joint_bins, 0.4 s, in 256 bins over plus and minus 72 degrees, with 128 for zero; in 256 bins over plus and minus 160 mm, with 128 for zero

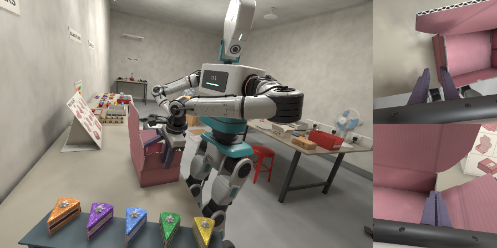R joints 64 28 -126 117 -13 -95 123, 450 -131 806, 88 -5 -48, -5 -100 0, 2. L joints 84 50 -98 104 93 -67 49, 446 169 872, -1 -25 -97, -5 -97 25, 26. Torso joints 386. Base. Camera 712 723 1236, -50 -82 -29, -87 48 13

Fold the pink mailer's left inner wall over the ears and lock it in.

128 128 128 128 128 128 128 0 125 120 128 125 125 130 132 51 128 128 128 128
